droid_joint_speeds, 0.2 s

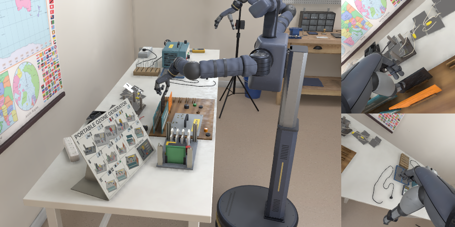R joints 40 123 -11 118 118 -69 19, 362 -411 441, 0 0 -100, 100 0 0, 96, tips 15 -12 123, 21 106 124, 4 106 125, -13 107 122, -28 104 102. L joints 86 24 -98 88 49 -74 84, 632 77 124, 0 0 -100, -98 -18 0, 12, tips 15 -33 125, 24 -61 126, 6 -61 125, -10 -40 66, -21 -39 60. Torso joints 817. Base. Camera -45 1950 909, 29 -86 -42, -95 -32 0

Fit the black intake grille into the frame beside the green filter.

[-0.06, 0.02, 0.11, -0.08, 0.06, -0.06, -0.03, 0.00, 0.000, 0.000, 0.000, 0.000, 0.000, 0.000, 0.000, 0.000, 0.000, 0.000, 0.000, 0.000, 0.000, 0.000, 0.000, 0.02, -0.03, -0.13, -0.03, 0.00, 0.09, 0.08, 0.87, 0.000, 0.000, 0.000, 0.000, 0.000, 0.000, 0.000, 0.000, 0.000, 0.000, 0.000, 0.000, 0.000, 0.000, 0.000, -0.030, 0.000, 0.000, 0.00]
